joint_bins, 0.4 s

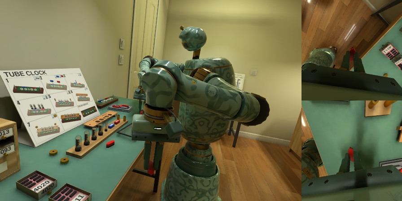R joints 113 2 -105 104 122 -87 38, 391 56 50, -1 2 -100, 100 -6 -1, 13. L joints 126 110 -98 92 130 -129 130, 291 659 110, 1 0 -100, 98 19 1, 13. Torso joints 231. Base. Camera 287 1031 365, 6 -97 -24, -99 -9 11

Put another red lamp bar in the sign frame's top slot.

138 153 136 108 154 105 91 18 128 128 128 128 128 128 128 18 128 128 128 128
